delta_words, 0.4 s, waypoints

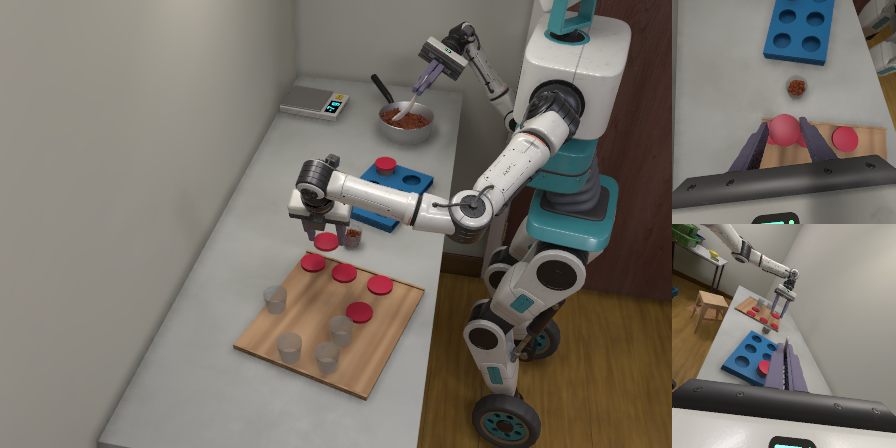R 229 866 1645, -54 24 -81, -81 -40 42, 3. L -12 995 1182, 9 91 41, 98 1 -22, 58. Base. Camera 1091, 1 63 78, 100 -1 0

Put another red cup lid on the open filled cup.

R right 0 close 3 L right 32 down 5 away 31 cw 12 close 3
